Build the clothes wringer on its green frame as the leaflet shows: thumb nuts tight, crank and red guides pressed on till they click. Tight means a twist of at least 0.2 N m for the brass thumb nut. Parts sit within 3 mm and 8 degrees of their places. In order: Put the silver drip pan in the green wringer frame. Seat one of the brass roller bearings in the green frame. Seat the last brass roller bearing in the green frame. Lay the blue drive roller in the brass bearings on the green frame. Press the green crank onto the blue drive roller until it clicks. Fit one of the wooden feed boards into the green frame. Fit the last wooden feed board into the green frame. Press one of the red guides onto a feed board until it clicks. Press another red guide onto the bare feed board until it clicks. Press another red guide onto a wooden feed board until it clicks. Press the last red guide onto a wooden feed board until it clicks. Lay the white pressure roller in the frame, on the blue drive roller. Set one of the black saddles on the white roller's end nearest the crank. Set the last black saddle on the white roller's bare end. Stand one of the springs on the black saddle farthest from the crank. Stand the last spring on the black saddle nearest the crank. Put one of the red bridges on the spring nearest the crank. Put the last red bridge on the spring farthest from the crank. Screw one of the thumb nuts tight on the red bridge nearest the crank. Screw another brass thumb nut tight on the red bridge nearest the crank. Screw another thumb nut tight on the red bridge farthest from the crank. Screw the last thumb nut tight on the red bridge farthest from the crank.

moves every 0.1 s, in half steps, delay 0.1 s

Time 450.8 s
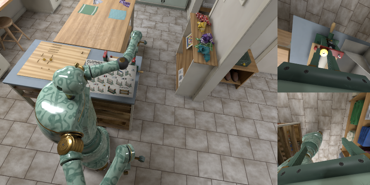C557 R503737294500600501513501401110e463704235 L515755520499600499487499401022e489711454

L499496498500540500500
L499496498500540500500
L501496497500542500500
L499496498500542500500
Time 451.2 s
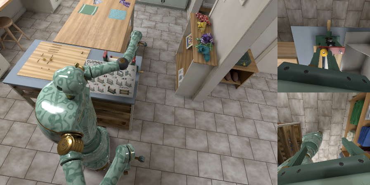C557 R503737294500600501513501401110e463704235 L515755520499600499461499408022e489712454

L499496498500542500500
L499496498500542500500
L501496497500540500500
L499496498499540498500
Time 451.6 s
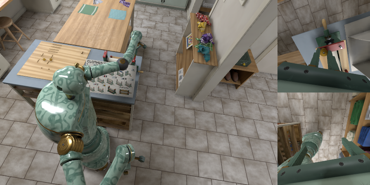C557 R503737294500600501513501401110e463704235 L515755520499600499435499424022e489714455

L499496498499542498500
L499496498500542500500
L499496498500536500500
L499496498500526500500
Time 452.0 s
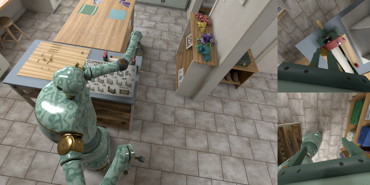C557 R503737294500600501513501401110e463704235 L515755520499600499416499446022e489715455

L499496498500518500500
L499498498500498500500
hold
hold
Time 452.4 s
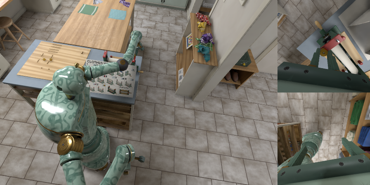C557 R503737293500600501513501401110e463704235 L515755520499600499412499452023e489716455

hold
hold
L499498498500498500517
hold
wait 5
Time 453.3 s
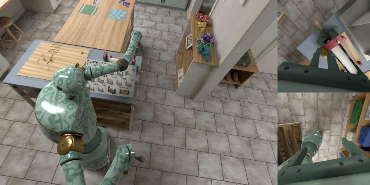C557 R503737294500600501513501401110e463704235 L515755520499600500413499451034e489716455

hold
L498494501500498500500
L496468502500492500500
L490440503500482500500
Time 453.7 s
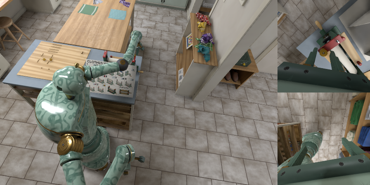C557 R503737293500600501513501401110e463704235 L515755520499600499413499451039e489715455

L467424506500460500500
L443424512500438500500
L418446521500428500500
L401472526500428500500
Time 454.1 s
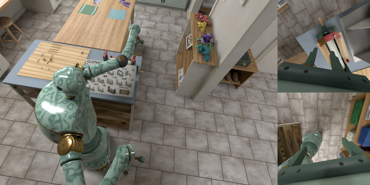C557 R503737293500600501513501401110e463704235 L507739522499600500435499424039e488703456

L392492526500428500500
L391500525500426500500
L390504523500426500500
L389506521498426501500
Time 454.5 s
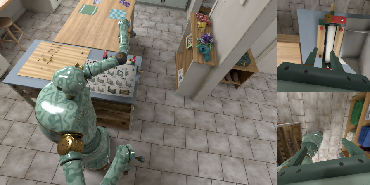C557 R503738293500600501513501401110e463704235 L485737528500600500483500401039e486702460

L388508519499428503500
L388508515501428502500
L388508510501428502500
L386508504500426500500
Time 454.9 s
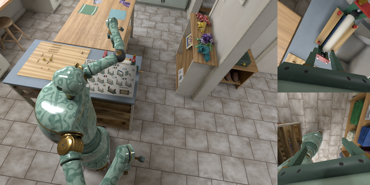C557 R503737293500600501513501401110e463704235 L464738532500600500530500405039e483702465

L387508501500428500500
L386508500500428500500
L388508494498428501500
L388506490498428501500
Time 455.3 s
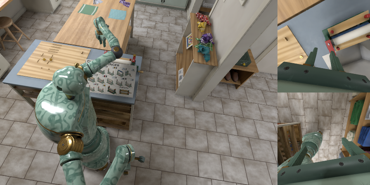C557 R503737293500600501513501401110e463704235 L440740532501600500575500434039e477702473

L388506485499428503500
L389506483501426502500
L391508479501426502500
L392508476498428501500
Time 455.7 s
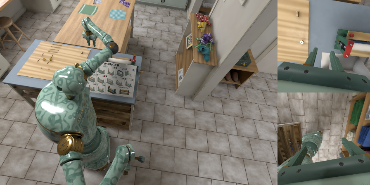C557 R503737293500600501513501401110e463704235 L414742529501600500599499489039e466700485

L395514473498428501500e442510545
L396526472500428500500e443514542
L409546474501428502500
L422568478499428503500
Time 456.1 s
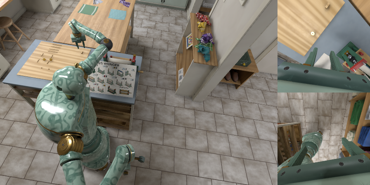C557 R503737293500600501513501401110e463704235 L394745525501600500594499535039e456702492

L441586484499428503500
L455598488501428502500
L470604491501428502500
L480604493501430502500
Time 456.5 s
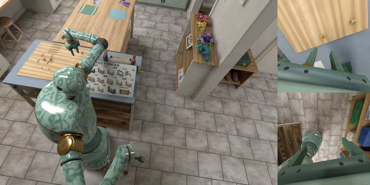C557 R503737293500600501513501401110e463704235 L380762521501600500562500578039e448707497

L489592497501440502500
L496574500498452501500
L500552500500466500500
L500534500501480502500
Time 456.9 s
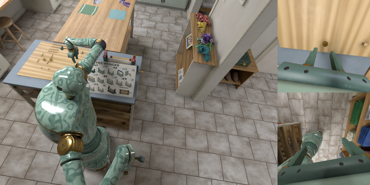C557 R503737293500600501513501401110e463704235 L377782520501600500522500598039e444711499

L502516499501490502500
hold
hold
hold
